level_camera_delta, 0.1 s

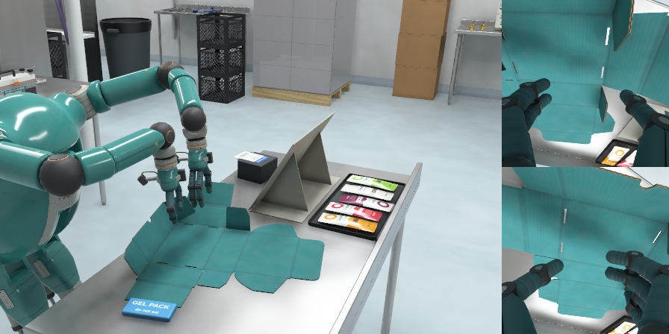R -202 670 1301, 12 99 -1, -6 2 100, 52, tips 0 -37 136, 12 33 132, -12 32 132. L -135 669 1432, 11 99 -9, 22 6 97, 95, tips 0 57 145, 12 -55 147, -12 -55 147. Base. Camera 797, 0 37 93, 100 -1 0

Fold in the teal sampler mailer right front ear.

R466510485499472503498t500502496i500500499m500500500 L497539477506498498501t500500500i500500500m500500500 B500500500
